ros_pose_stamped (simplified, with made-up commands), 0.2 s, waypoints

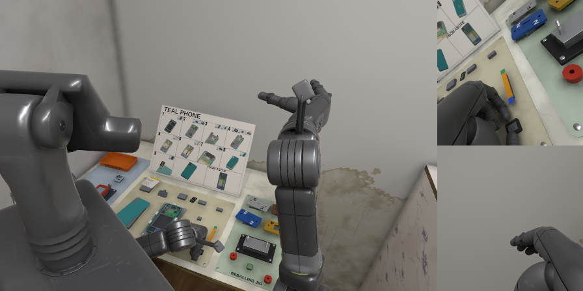R 458 30 591, 38 92 0, 92 -38 10, 96, tips 15 -12 123, 21 106 124, 4 106 125, -13 107 122, -28 104 102. L 357 191 2, 2 1 -100, -85 -53 -2, 8, tips 17 -30 107, 18 -64 108, 6 -43 74, -10 -40 66, -21 -39 60. Base. Camera -33 -291 814, 57 62 -54, 75 -66 5
right_pose: {position: {x: 0.4580, y: 0.0304, z: 0.5910}, orientation: {x: -0.568, y: -0.424, z: -0.606, w: 0.362}}
right_gripper: {position: 0.0960}
right_thumb: {thumb_x: 0.0149, thumb_y: -0.0121, thumb_z: 0.1231}
right_index: {index_x: 0.0211, index_y: 0.1057, index_z: 0.1242}
right_middle: {middle_x: 0.0039, middle_y: 0.1063, middle_z: 0.1253}
right_ring: {ring_x: -0.0125, ring_y: 0.1067, ring_z: 0.1216}
right_little: {little_x: -0.0281, little_y: 0.1044, little_z: 0.1022}
left_pose: {position: {x: 0.3569, y: 0.1906, z: 0.0016}, orientation: {x: -0.875, y: 0.484, z: -0.005, w: 0.009}}
left_gripper: {position: 0.0080}
left_thumb: {thumb_x: 0.0173, thumb_y: -0.0305, thumb_z: 0.1069}
left_index: {index_x: 0.0180, index_y: -0.0635, index_z: 0.1075}
left_middle: {middle_x: 0.0061, middle_y: -0.0433, middle_z: 0.0741}
left_ring: {ring_x: -0.0098, ring_y: -0.0404, ring_z: 0.0659}
left_little: {little_x: -0.0209, little_y: -0.0394, little_z: 0.0596}
base: {forward: 0.0000, left: 0.0000, turn_left: 0.000}

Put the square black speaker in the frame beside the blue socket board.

right_pose: {position: {x: 0.4580, y: 0.0303, z: 0.5909}, orientation: {x: -0.568, y: -0.424, z: -0.606, w: 0.362}}
right_thumb: {thumb_x: 0.0149, thumb_y: -0.0120, thumb_z: 0.1231}
right_index: {index_x: 0.0211, index_y: 0.1056, index_z: 0.1242}
right_ring: {ring_x: -0.0126, ring_y: 0.1067, ring_z: 0.1216}
left_pose: {position: {x: 0.3572, y: 0.1897, z: -0.0023}, orientation: {x: -0.875, y: 0.484, z: -0.005, w: 0.009}}
left_gripper: {position: 0.0077}
left_thumb: {thumb_x: 0.0173, thumb_y: -0.0306, thumb_z: 0.1069}
left_index: {index_x: 0.0180, index_y: -0.0636, index_z: 0.1075}
left_middle: {middle_x: 0.0060, middle_y: -0.0433, middle_z: 0.0740}
left_ring: {ring_x: -0.0099, ring_y: -0.0409, ring_z: 0.0659}
left_little: {little_x: -0.0206, little_y: -0.0394, little_z: 0.0597}
base: {forward: 0.0000, left: 0.0001, turn_left: 0.000}
